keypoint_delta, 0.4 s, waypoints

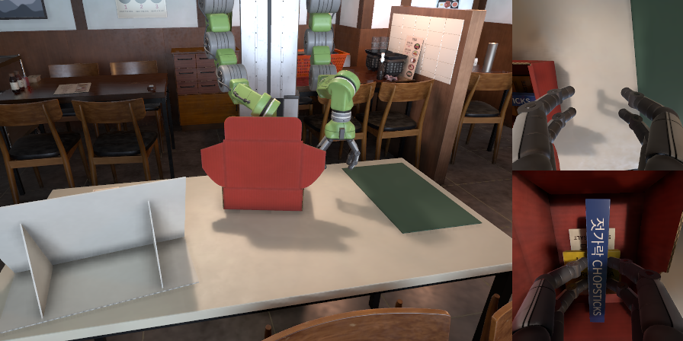R 25 566 1072, -1 100 1, 5 -1 100, 24, tips 19 -20 147, 18 20 147, -18 19 147, -18 -21 147. L 261 505 1089, 1 100 0, 100 -1 -6, 67, tips 18 42 147, 18 -41 146, -18 -42 147, -18 42 147. Base. Camera 622, 0 44 90, 100 1 0

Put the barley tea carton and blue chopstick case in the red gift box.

R498504501501499495501499504t500497500i500503500m500503500r500498500 L500500501504499499495500499t500500500i500499500m500499500r500500500 B500500500
